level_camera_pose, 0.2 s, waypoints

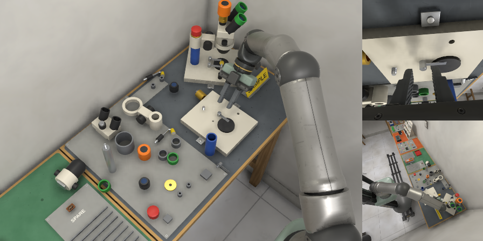R 157 1058 794, -39 79 -47, 76 -2 -65, 27. Base. Camera 1118, 1 83 56, 100 -1 0
R539765449461579453576498435027 B500500500

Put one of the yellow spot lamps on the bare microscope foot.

R539765448 B500498500
